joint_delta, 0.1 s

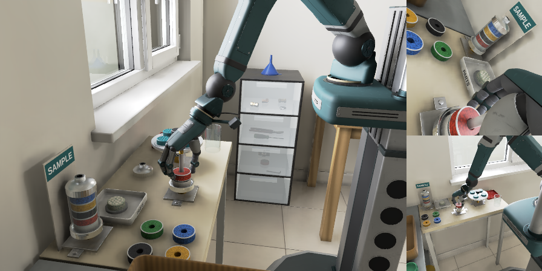R joints -37 43 114 -14 -7, 493 334 888, 5 -6 -100, 74 67 0, 43, tips 16 16 125, 21 74 125, 4 74 126. Torso joints 701. Base. Camera 281 1068 1281, 19 -91 -36, -98 -21 1

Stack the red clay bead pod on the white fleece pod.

R500504502493500508t500495500i500505500m500505500 B500500500
